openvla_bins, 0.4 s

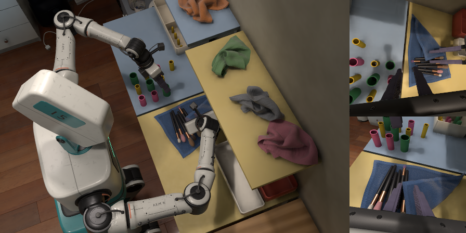R 75 7 1662, -21 -11 97, 89 -43 14, 34. L -44 -126 1636, 40 52 75, 51 55 -66, 34. Base. Camera 1515, -9 -47 -88

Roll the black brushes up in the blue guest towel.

129 130 132 128 128 128 67 128 128 128 128 128 128 67 128 128 128
